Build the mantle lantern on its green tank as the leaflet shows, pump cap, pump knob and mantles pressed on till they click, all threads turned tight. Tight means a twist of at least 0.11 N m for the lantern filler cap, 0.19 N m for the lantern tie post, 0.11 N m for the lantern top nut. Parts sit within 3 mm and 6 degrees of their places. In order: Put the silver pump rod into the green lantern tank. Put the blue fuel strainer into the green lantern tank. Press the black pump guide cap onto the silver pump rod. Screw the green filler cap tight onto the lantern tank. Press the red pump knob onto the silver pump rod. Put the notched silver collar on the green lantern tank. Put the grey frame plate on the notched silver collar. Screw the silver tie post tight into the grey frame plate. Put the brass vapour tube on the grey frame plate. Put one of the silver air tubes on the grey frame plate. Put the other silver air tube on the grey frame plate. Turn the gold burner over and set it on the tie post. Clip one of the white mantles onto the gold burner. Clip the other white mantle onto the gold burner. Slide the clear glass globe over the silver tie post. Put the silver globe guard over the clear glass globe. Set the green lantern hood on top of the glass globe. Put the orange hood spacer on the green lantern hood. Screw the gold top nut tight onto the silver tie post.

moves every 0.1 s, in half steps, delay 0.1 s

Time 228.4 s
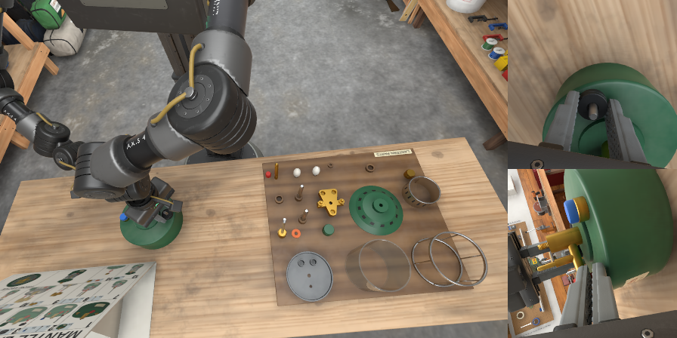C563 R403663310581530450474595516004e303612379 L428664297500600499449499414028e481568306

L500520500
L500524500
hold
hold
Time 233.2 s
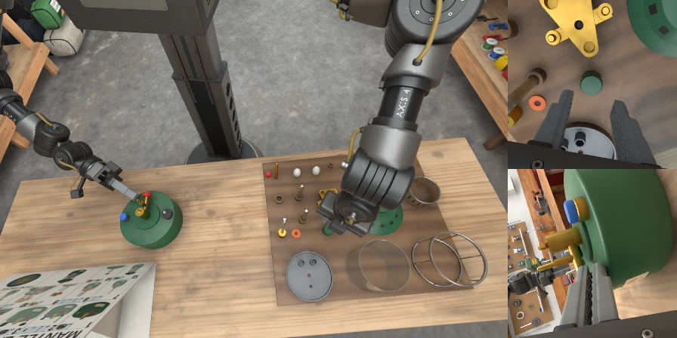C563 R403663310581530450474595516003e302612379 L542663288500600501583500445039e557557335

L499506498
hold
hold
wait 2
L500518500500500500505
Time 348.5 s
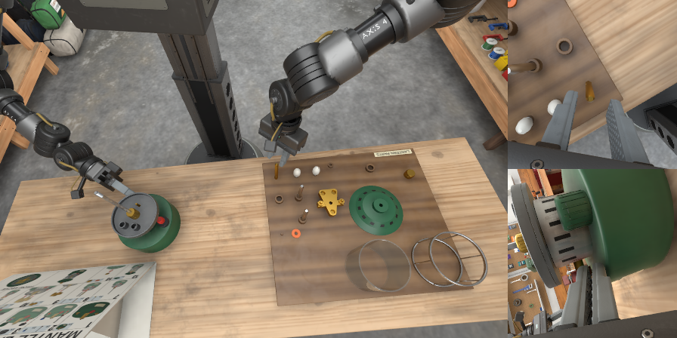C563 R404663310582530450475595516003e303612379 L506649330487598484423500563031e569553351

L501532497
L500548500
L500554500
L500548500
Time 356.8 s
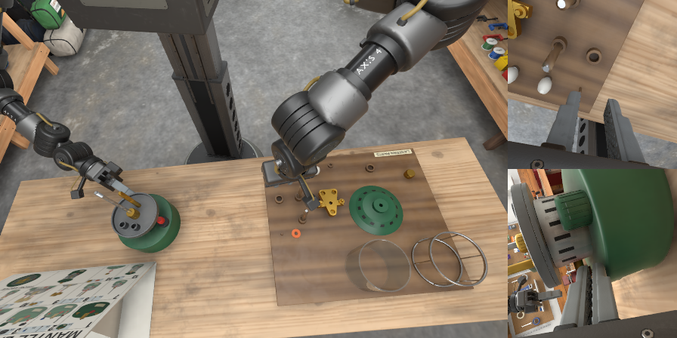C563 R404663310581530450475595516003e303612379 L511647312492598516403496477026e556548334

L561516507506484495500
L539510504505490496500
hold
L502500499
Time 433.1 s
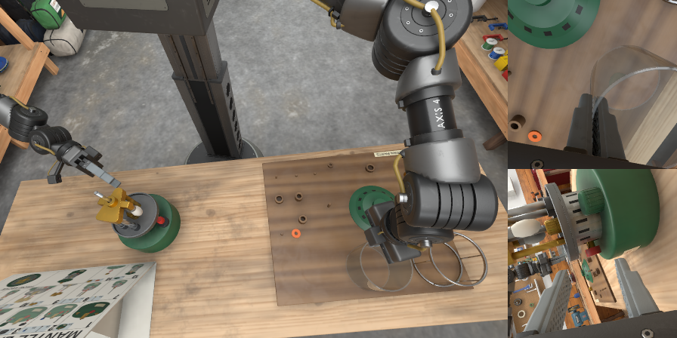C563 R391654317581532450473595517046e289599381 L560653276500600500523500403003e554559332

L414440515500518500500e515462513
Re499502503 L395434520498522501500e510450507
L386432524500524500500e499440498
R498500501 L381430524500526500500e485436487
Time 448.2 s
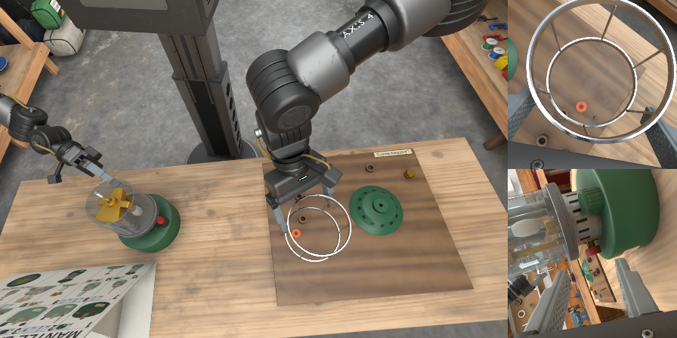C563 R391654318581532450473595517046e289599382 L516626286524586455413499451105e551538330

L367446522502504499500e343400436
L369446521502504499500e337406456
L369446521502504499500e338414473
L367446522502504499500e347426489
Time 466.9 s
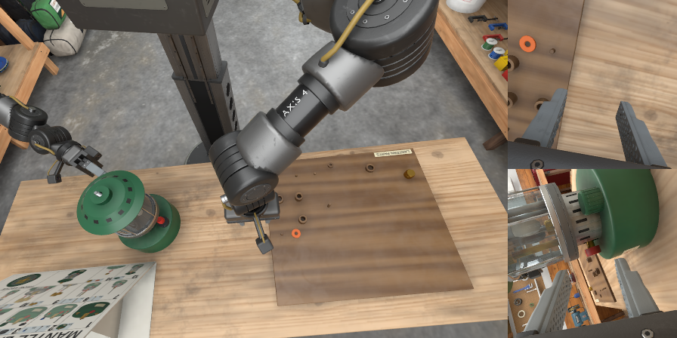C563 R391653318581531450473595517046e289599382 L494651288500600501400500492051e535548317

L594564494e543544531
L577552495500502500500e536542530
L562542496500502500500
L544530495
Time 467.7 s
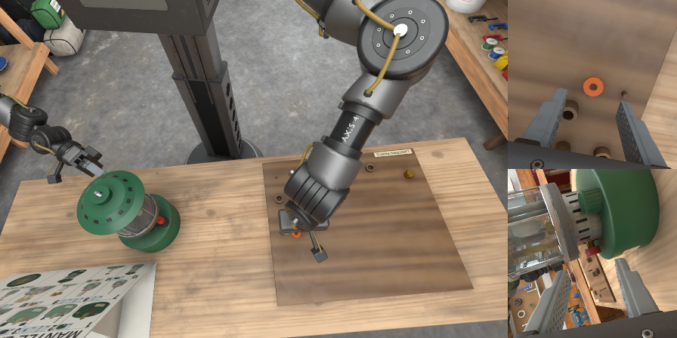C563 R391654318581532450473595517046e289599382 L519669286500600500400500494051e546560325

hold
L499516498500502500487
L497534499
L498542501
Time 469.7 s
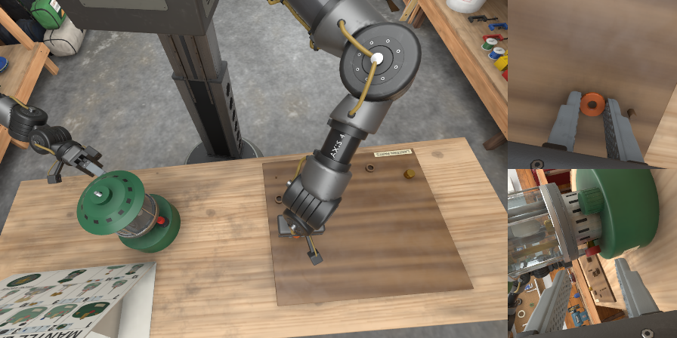C563 R391654318581531450473595517046e289599382 L519680286500600500400500495025e542567324

L496474502
L481460502
L460450503500498500500
L434442504
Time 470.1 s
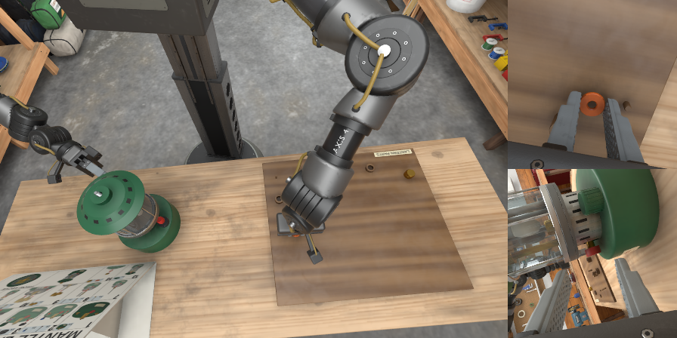C563 R391654318581531450473595517046e289599382 L517675286500600500400500495025e543564324

L411436508e474464477
L396428508500498500500e462460469
L390426509e451458465
L387424508502498499500
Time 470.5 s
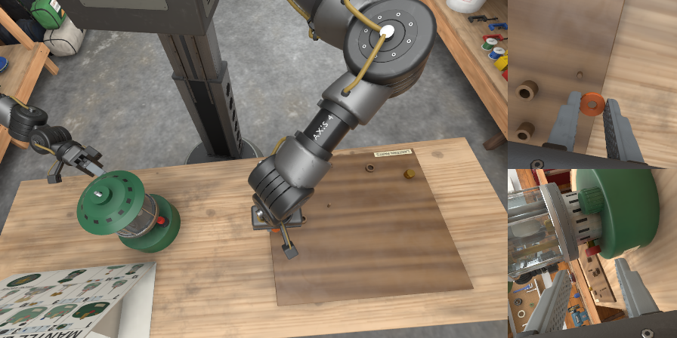C563 R391653318581531450473595517046e289599382 L501662287500600499400500494025e539557320

L388424510502498499500
L390426509
L390426509501498502500
L389426507500496500500
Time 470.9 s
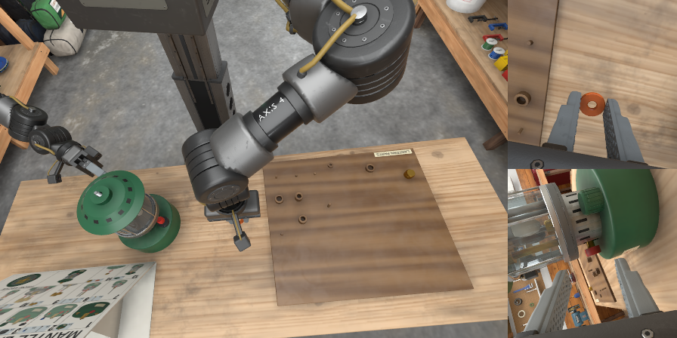C563 R391654318581531450474595517046e289599382 L478647289500600500400500492025e527549313

L388424510e406436473
L388424510500498500500e402428479
L390424509e402428488
L387424508503498501500e401432495
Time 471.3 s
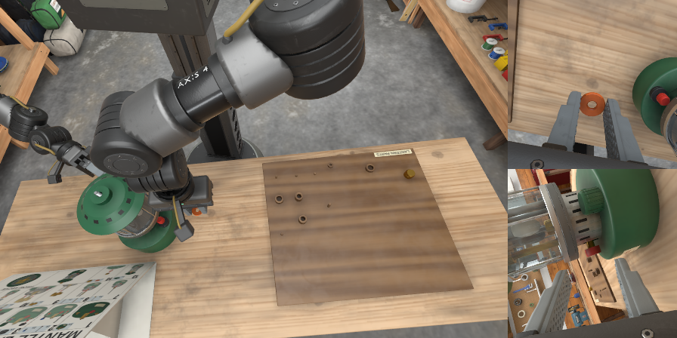C563 R391654318581531450473595517046e289599382 L456632291500600499400500490025e509538307

L387422508e397436501
L392426510500496500500e402446508
L396430508e400438517
L405436509e411444521
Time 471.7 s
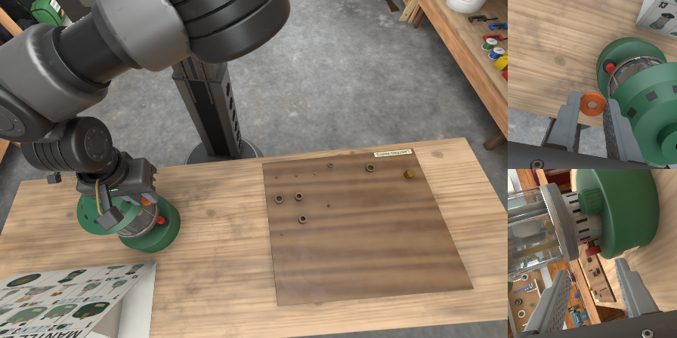C563 R391654318581531450474595517046e289599382 L433616292500600500401500489025e489525307

L417444507e424458522
L430468506501498502500
L446492503
L468514502
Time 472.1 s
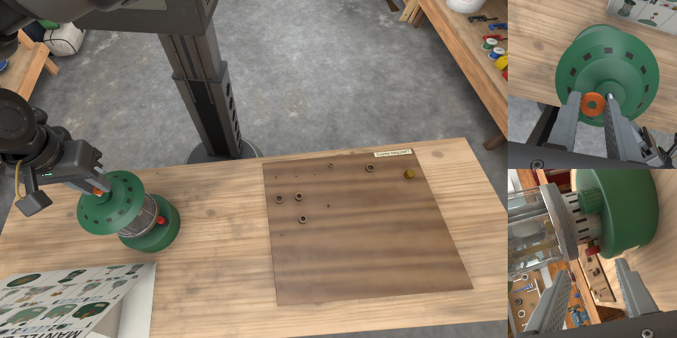C563 R391654318581531450474595517046e289599382 L416605294500600500401500487025e472517311

L487524500
L498520501
hold
hold
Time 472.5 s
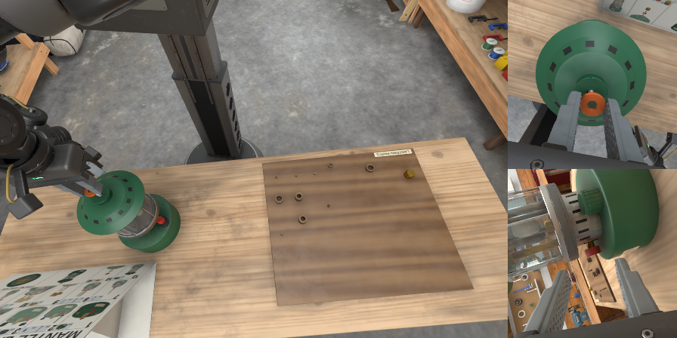C563 R391654318581531450474595517046e289599382 L411609294500600500401500487025e468520311

hold
hold
L502502499499500498500
L504506498
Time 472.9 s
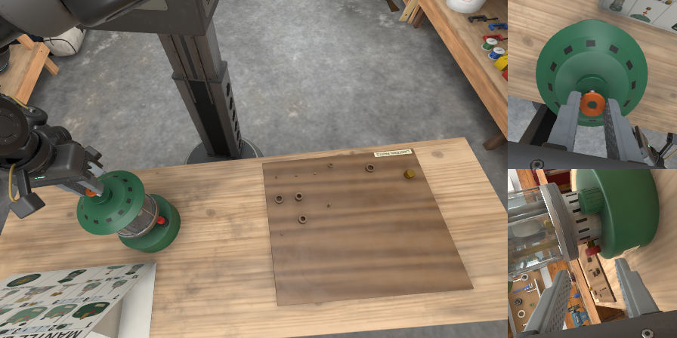C563 R391654318581531450473595517046e289599382 L411609294499600500401499487025e468520311

L502508499
L500508500
L500508500
L500510500
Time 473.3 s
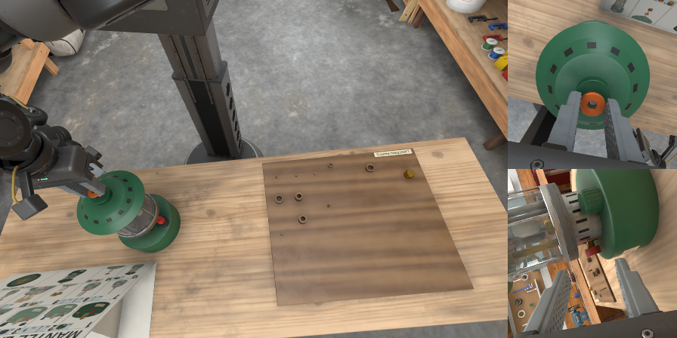C563 R391654318581531450473595517046e289599382 L412610294500600500401500487025e467521311

L500512500
L500512500
L501510502
L501510502
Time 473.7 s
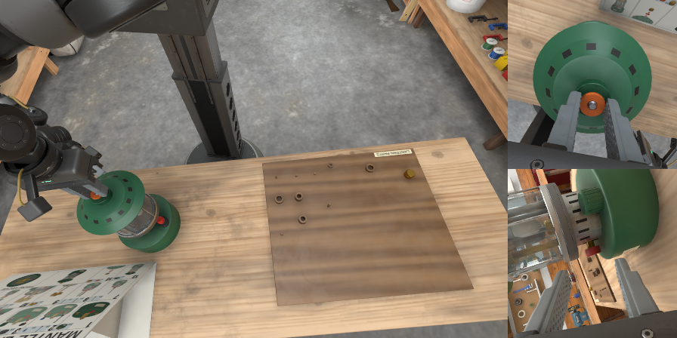C563 R391654318581531450474595517046e289599382 L411612294500600500401500487025e467522310

hold
hold
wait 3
R500500500500500500461 L500500500500500500510
hold
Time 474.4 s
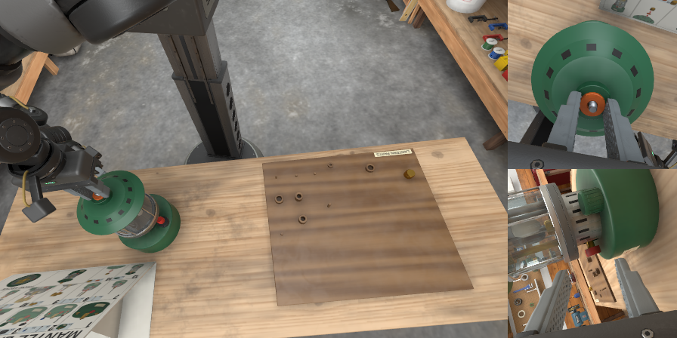C563 R391654318581531450474595517046e289599382 L411614294500600500401500487025e467523310

hold
hold
hold
hold
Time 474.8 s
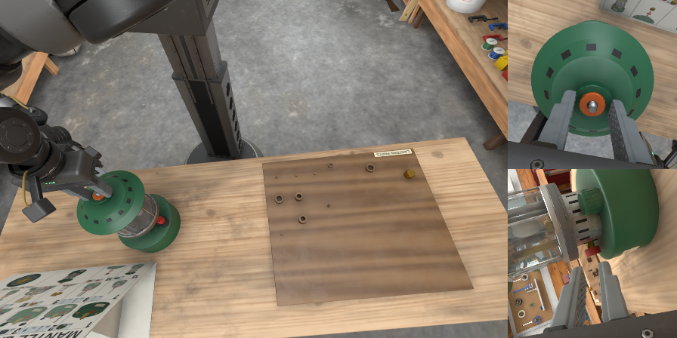C563 R391654318581531450474595517007e289599382 L411614294500600500401500487035e467523310

hold
hold
L503486501
L507462501500498500500
L531458505500490500500
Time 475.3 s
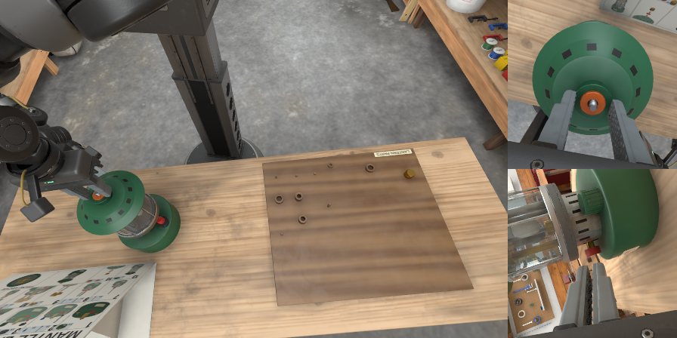C563 R391654318581531450474595517004e289599382 L412612294500600500401500487035e467522310

L568478513500480500500
L603506519500468500500e602498488
L625528522500462500500e618512488
R513502494 L632538523502460499500e625520493
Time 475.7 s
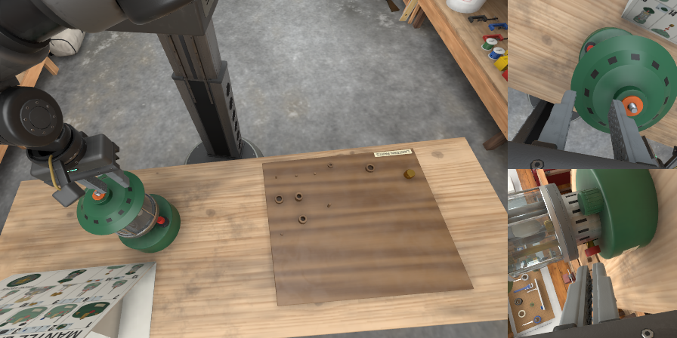C563 R391654318581531450474595517004e289599382 L426609297500600499404500471035e480519309

R526510484 L632542523502460499500
R539516475 L630540524500460500500
R546518470 L631542526500460500500
R545516473 L630542524500460500500
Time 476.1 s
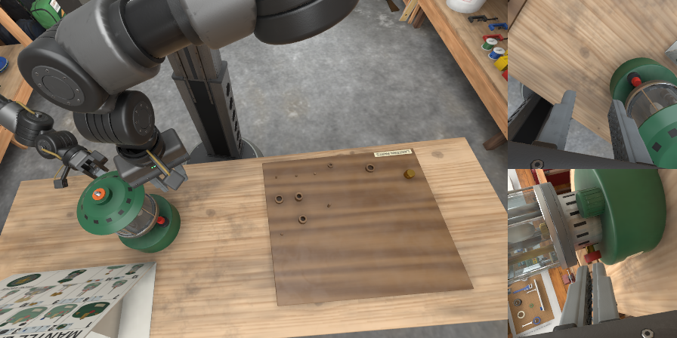C563 R396656314581531451474595517004e293602378 L453618302500600499417499445035e506524309

R536512479 L632540523502460499500e616530537
R523508487 L633540525502460499500e617528548
L631540526500460500500
L629540527499460498500
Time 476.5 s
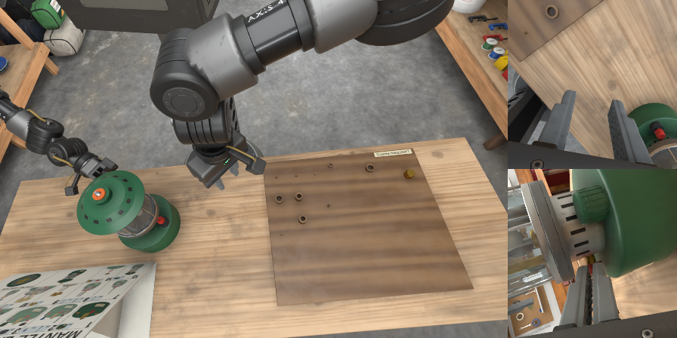C563 R403658310581531450474595517004e299605374 L480626306500600500435500424035e531531317

L628540525499460498500
L630540524502460499500
L632542523500460500500e595534593
L630542524500460500500e584532596
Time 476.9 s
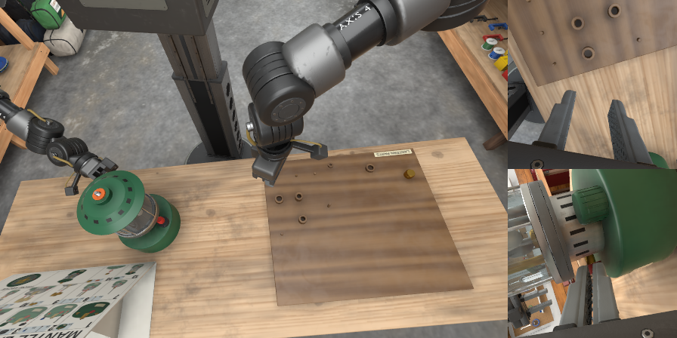C563 R403658310581531450474595517004e299606374 L506634311500600500460500409035e554539332

Re500498496 L630540524499460498500e576530597
L630540524499460498500
R500498500 L627540523499460498500
L630540524500460500500
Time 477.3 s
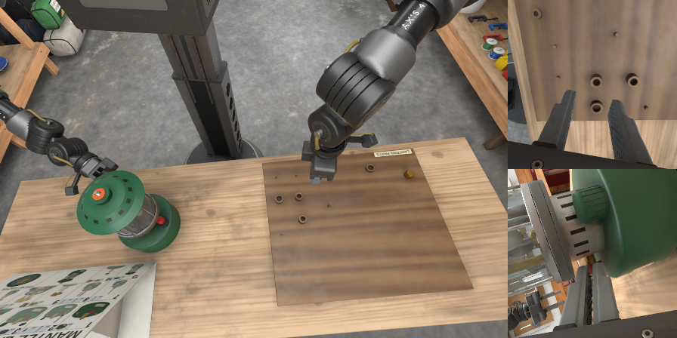C563 R403658310581531450473595517004e299605373 L533643316500600500487500401035e570546352

L630540524500460500500
L630540524499460498500
L627540523499460498500
L630540524499460498500
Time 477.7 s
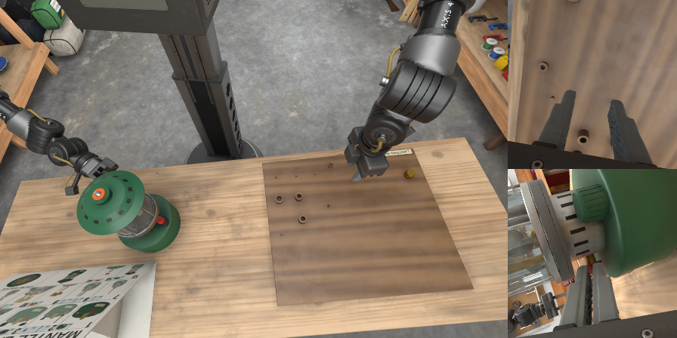C563 R403658310581532450473595517004e299605373 L560651321500600500515500401035e577551369

L631540521499460498500
L631540521499460498500
L625538522499460498500
L616536522499464498500
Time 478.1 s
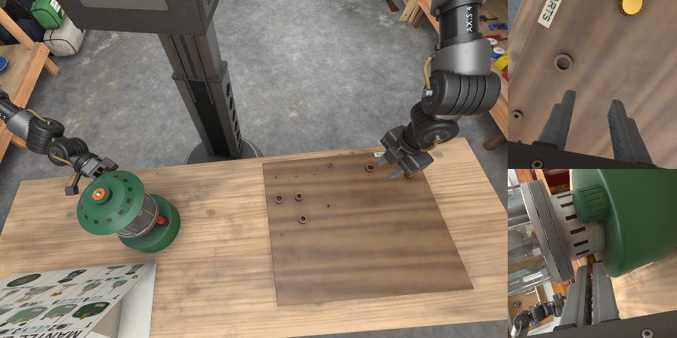C563 R403658310581531450473595517004e299605373 L586660326500600500542500409035e579553375

L600530516499470498500
L580524512500476500500
L559518508500480500500
L538512507499488498500
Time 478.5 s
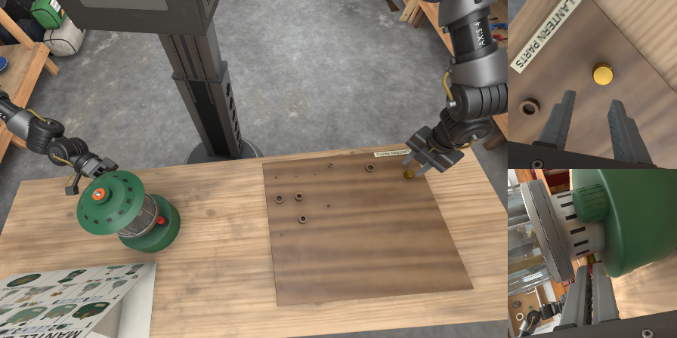C563 R403658310581532450473595517004e299605373 L605666329500600500560500420035e578555370

L517506503499494498500e498512496
L505500502
hold
hold
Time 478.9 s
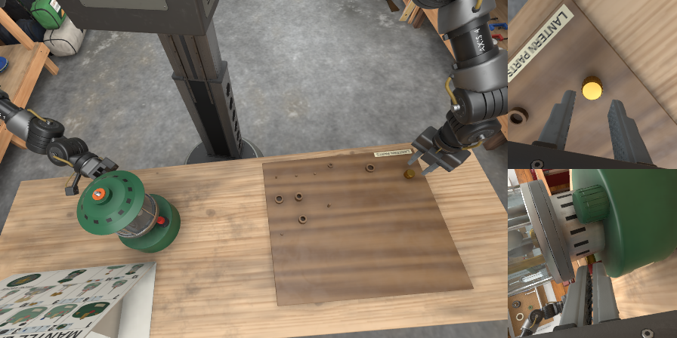C563 R403658310581531450473595517004e299605373 L609667330500600500564500423035e577558369

hold
hold
L497518499500500500506
L497536499
L498546501
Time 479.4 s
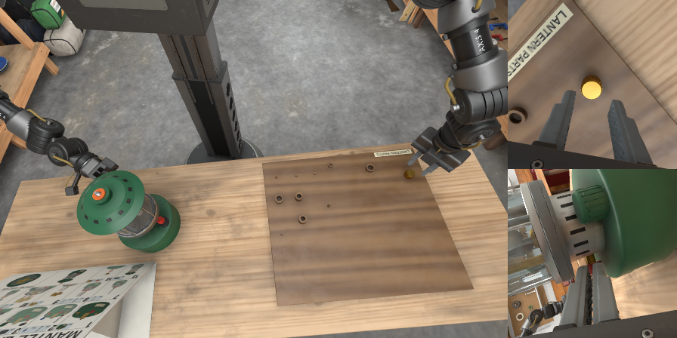C563 R403658310581531450474595517004e300605373 L609668330500600500564500423035e577558368

L500544500
L500534500
L498524501
L498512501
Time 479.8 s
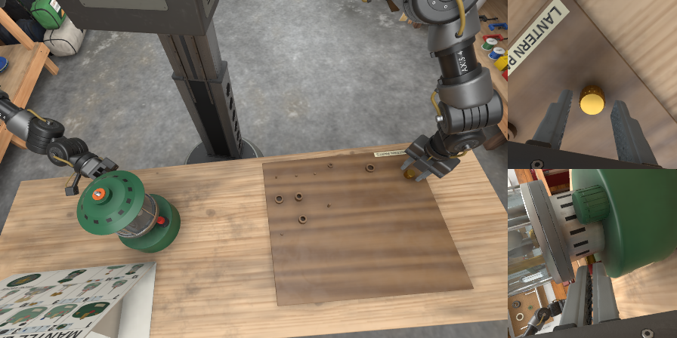C563 R403658310581532450473595517004e299605373 L609677330500600500564500423041e574563364

hold
L500500500
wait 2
L500500500500500500460
hold
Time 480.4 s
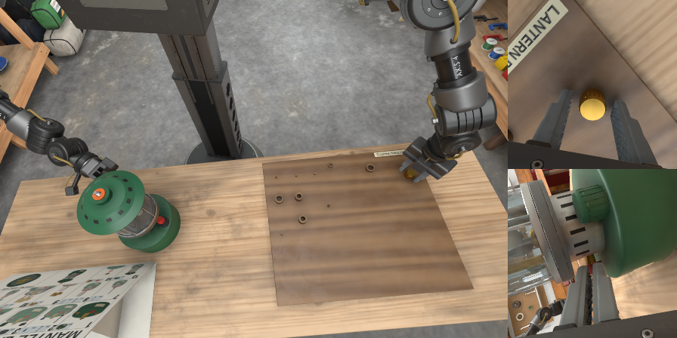C563 R403658310581531450473595517004e299605373 L608678330500600500564500423041e574565363

hold
hold
hold
hold
R502502499 L500492500
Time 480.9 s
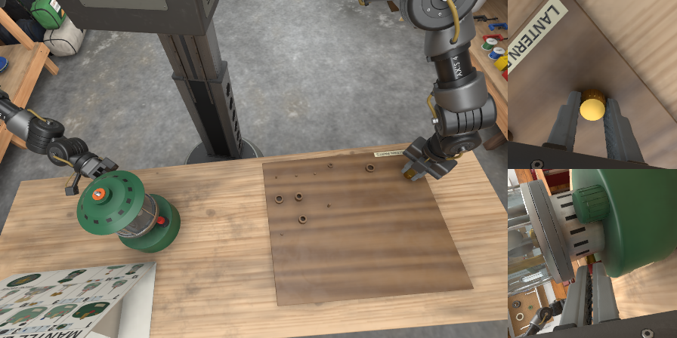C563 R403658310581531450473595517004e300605373 L608678330500600500564500423025e574565363

R503506497 L500480500
R506510495 L493464499
R508514494497500499500 L483448497
R509516496 L457442493500498500500
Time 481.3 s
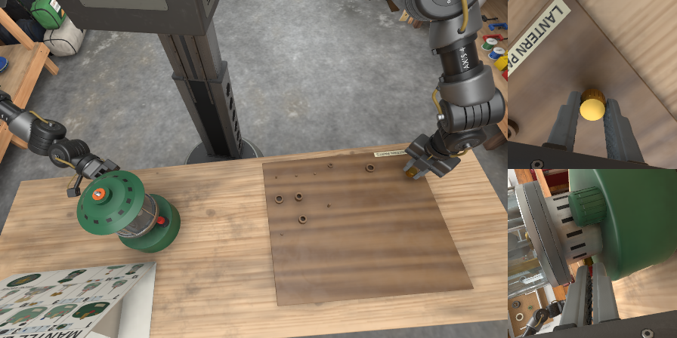C563 R404660309581531450474595517004e300606373 L608674330500600500564500423025e575562365

R504514498 L422450488
R500512500 L391458482501496502500
R500510500 L377458477501494502500
R500508500 L373458477501494502500
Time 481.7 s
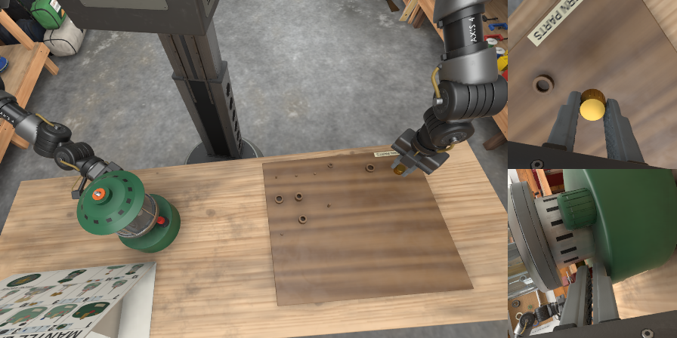C563 R405662309581530450474595516004e303608373 L591664327500600500565499424025e578555373

R500506500 L372458475501494502500
L373460477501494502500
L372460475501494502500
L372460475502494499500
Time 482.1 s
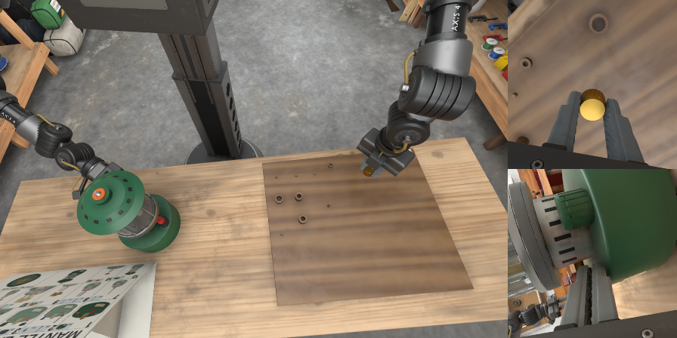C563 R405663309581530450474595515003e303608373 L566655322500600499568499427025e579553373

L372460475502494499500e481496439
L372460475e474492428
L372458475501496502500
L370460476501494502500
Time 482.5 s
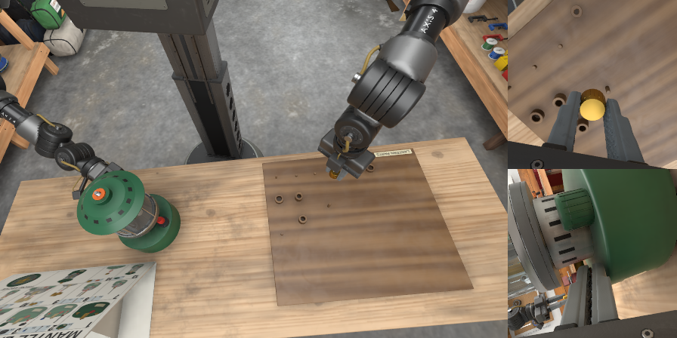C563 R405663309581530450475595515003e303608373 L540646318501600499571499429025e575552363

L372460475501494502500
Re500500500 L370460476501494502500e433468397
L373458477503494501500e421450395
L374456474502494499500e408436395
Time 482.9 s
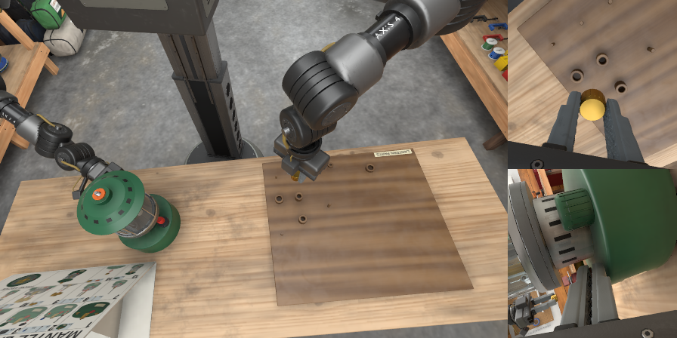C563 R405663309581530450474595515003e303609373 L514638313500600499574499433025e565550344

L375458476500494500500e402444406
L373458477500494500500e397454415
L373460477501494502500e387454426
R502506499 L375458476501494502500e383446437
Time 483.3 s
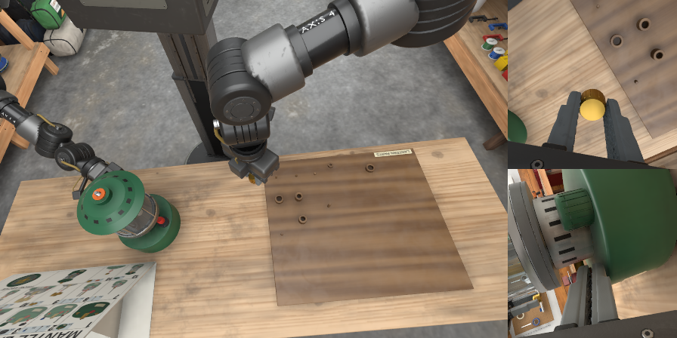C563 R405663309581530450475595515003e303608373 L488629308501600500577499436025e545539324

L375458476500494500500e378450446
L372458475500496500500e382458455
L374458474500496500500
L374458474501494502500
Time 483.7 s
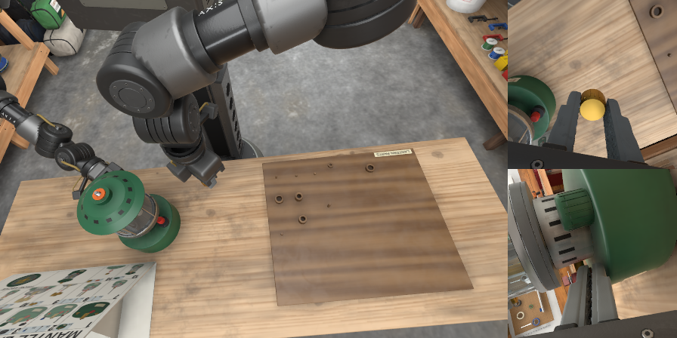C563 R405663309581530450475596515003e303609373 L462621304501600500579499439025e520529312

L376460475501494502500
L377460477498494501500e384468492
L380460478498496501500e381454504
L386462477498496501500e384458511
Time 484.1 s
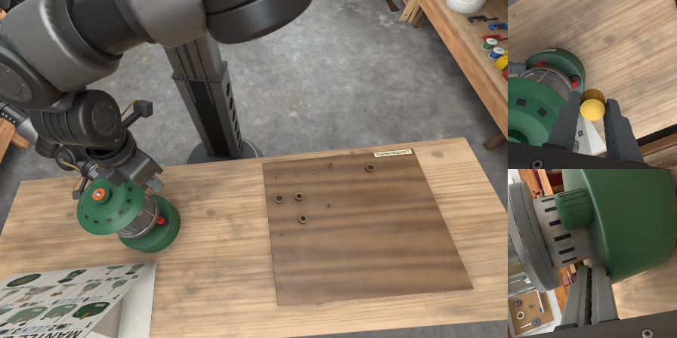C563 R405663309581530450475595515003e303609373 L437612299501600500582499442025e496523308

L400466480500496500500e400476513
L413472483500496500500e415488512
L429480484e431494512
L448494488499498503500e449500508
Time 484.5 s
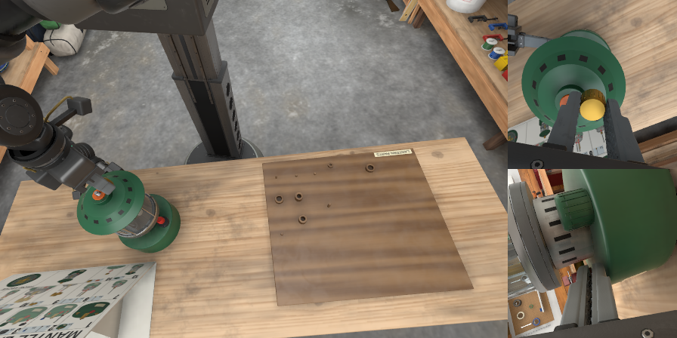C563 R405663309581530450475596515003e303609373 L417606295501600500583499444025e475517310

L471512494
L489518494
L498510496500500500500
hold
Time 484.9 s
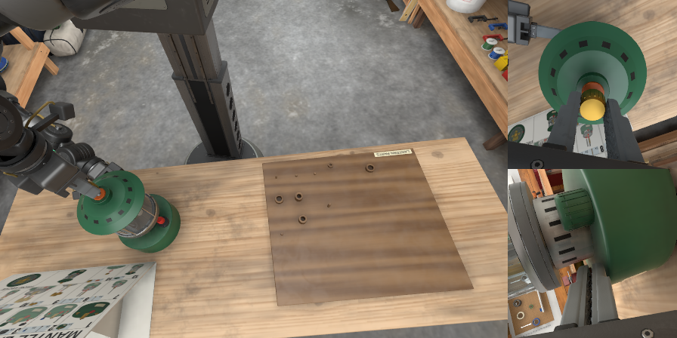C563 R405663309581530450475595515003e303609373 L411607294500600500583500445025e468519311

L500500500
hold
hold
L502504499
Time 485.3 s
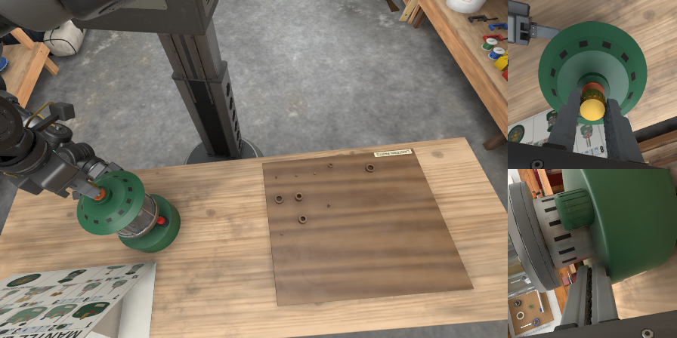C563 R405663309581530450475595515003e303609373 L411607294500600500583500445025e467519311

L502508499
L501510497
L499510498
L499510498
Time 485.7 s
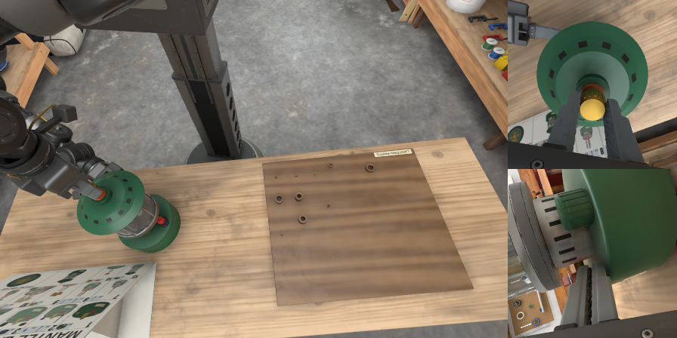C563 R405663309581530450475595515003e303609373 L411609294500600500583500445025e467520311

L502510499
L502508499
L500504500500506500500
L500504500500546500500
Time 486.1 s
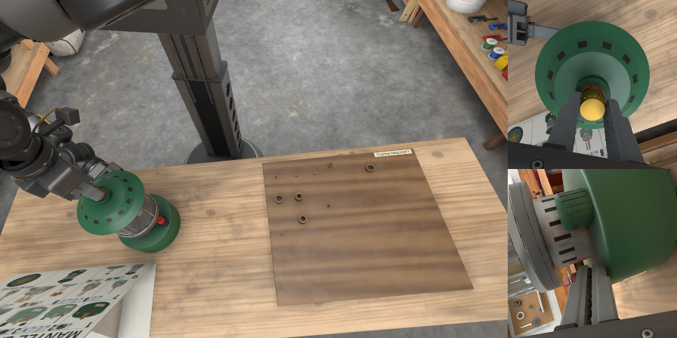C563 R405663309581530450475595515003e303609373 L411610294500600500583500445025e467521311

L500504500500590500500
L500504500500614500500e490476511
L500504500500618500500
L500504500500622500500e487472515
